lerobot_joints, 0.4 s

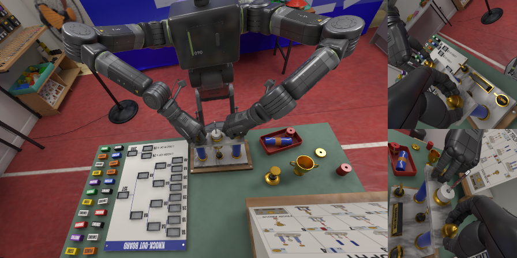R joints 122 34 -131 110 99 -25 15, 451 -74 1064, 0 0 -100, 58 81 0, 20, tips 13 29 124, 24 65 125, 6 64 125, -10 43 55, -22 42 51. L joints 95 36 -98 88 127 -65 -63, 450 77 1065, 0 0 -100, 27 96 0, 20, tips 15 -29 124, 24 -64 125, 6 -64 125, -10 -42 56, -22 -41 51. Torso joints 381. Base. Camera 831 22 1641, -59 -15 -80, 0 98 -18
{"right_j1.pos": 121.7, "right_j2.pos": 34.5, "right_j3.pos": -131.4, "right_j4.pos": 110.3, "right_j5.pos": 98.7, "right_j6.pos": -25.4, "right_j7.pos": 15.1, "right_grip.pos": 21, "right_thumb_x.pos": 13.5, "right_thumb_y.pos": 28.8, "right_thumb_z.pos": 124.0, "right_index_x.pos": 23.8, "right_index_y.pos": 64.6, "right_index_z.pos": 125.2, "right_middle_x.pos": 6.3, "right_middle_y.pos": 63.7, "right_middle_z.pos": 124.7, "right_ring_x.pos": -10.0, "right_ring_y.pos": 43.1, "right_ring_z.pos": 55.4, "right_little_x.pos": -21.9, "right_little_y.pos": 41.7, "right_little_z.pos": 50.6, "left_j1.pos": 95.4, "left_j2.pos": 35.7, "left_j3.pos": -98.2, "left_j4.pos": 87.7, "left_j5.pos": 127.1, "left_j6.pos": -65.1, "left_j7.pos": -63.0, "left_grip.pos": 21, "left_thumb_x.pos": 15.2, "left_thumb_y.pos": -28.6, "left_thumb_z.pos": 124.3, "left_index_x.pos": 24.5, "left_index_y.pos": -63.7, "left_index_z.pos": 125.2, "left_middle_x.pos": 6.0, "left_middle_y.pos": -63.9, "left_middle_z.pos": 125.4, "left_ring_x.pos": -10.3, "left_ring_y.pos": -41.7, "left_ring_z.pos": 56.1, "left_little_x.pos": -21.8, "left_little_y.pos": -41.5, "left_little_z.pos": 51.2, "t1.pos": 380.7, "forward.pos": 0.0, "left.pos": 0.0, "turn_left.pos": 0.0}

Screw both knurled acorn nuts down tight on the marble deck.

{"right_j1.pos": 119.0, "right_j2.pos": 33.4, "right_j3.pos": -125.3, "right_j4.pos": 117.3, "right_j5.pos": 66.1, "right_j6.pos": -43.0, "right_j7.pos": 69.4, "right_grip.pos": 6, "right_thumb_x.pos": 18.9, "right_thumb_y.pos": 47.4, "right_thumb_z.pos": 118.1, "right_index_x.pos": 22.9, "right_index_y.pos": 55.7, "right_index_z.pos": 122.8, "right_middle_x.pos": 6.0, "right_middle_y.pos": 56.0, "right_middle_z.pos": 121.5, "right_ring_x.pos": -10.1, "right_ring_y.pos": 43.4, "right_ring_z.pos": 55.3, "right_little_x.pos": -21.2, "right_little_y.pos": 40.8, "right_little_z.pos": 51.0, "left_j1.pos": 92.9, "left_j2.pos": 27.4, "left_j3.pos": -95.3, "left_j4.pos": 75.3, "left_j5.pos": 130.4, "left_j6.pos": -83.7, "left_j7.pos": -87.8, "left_grip.pos": 5, "left_thumb_x.pos": 15.9, "left_thumb_y.pos": -46.9, "left_thumb_z.pos": 118.2, "left_index_x.pos": 22.8, "left_index_y.pos": -54.5, "left_index_z.pos": 122.3, "left_middle_x.pos": 5.8, "left_middle_y.pos": -55.2, "left_middle_z.pos": 122.1, "left_ring_x.pos": -10.5, "left_ring_y.pos": -42.0, "left_ring_z.pos": 55.8, "left_little_x.pos": -21.4, "left_little_y.pos": -41.5, "left_little_z.pos": 51.1, "t1.pos": 381.8, "forward.pos": 0.0, "left.pos": 0.0, "turn_left.pos": 0.0}
